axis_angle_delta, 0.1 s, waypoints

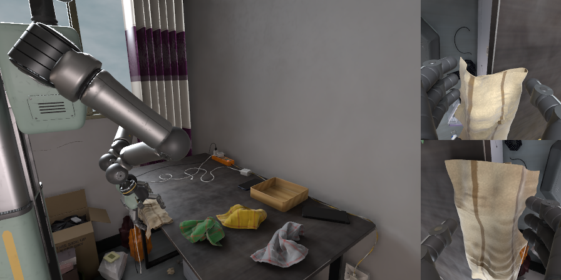R 296 -5 748, 46 6 -88, -88 -9 -47, 85, tips 0 -53 145, 23 50 147, 0 50 147, -23 50 147. L 280 154 747, 47 4 -88, 88 10 47, 85, tips 0 54 146, 23 -49 147, 0 -49 147, -23 -48 147. Base. Camera 146 -873 1255, 43 87 -23, 89 -45 -4

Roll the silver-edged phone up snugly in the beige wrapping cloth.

right position: 0.0 -1.1 0.0; rotation: 0.02 0.39 0.92 0.4; gripper: 8.7; thumb: 0.0 -0.2 0.0; index: 0.0 0.0 -0.1; middle: 0.0 -0.1 0.0; ring: 0.0 -0.1 0.0
left position: 0.0 -0.4 0.0; rotation: 0.76 0.22 -0.61 0.9; gripper: 8.2; thumb: 0.0 -0.4 0.0; index: 0.0 0.2 0.0; middle: 0.0 0.1 0.0; ring: 0.0 0.0 0.0
base: 0.1 0.0 0.0
